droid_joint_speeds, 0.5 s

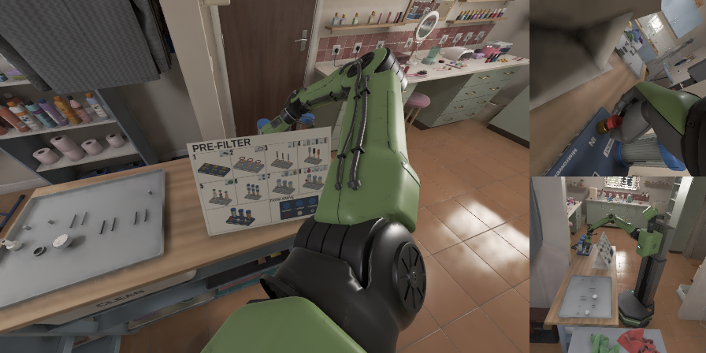R joints -46 113 69 54 55, 474 -514 88, 23 -7 -97, 41 91 4, 22, tips 15 28 124, 23 65 125, 6 66 125, -10 43 56. Torso joints 629. Base. Head -49 48. Camera 101 -60 562, 44 -50 -75, -75 -66 0

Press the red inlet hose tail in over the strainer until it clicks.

[0.00, -0.04, 0.06, -0.14, 0.06, 0.93, 0.000, 0.000, 0.000, 0.000, 0.000, 0.000, 0.000, 0.000, 0.000, 0.000, 0.000, 0.000, 0.000, 0.000, 0.000, 0.000, 0.00, 0.00]
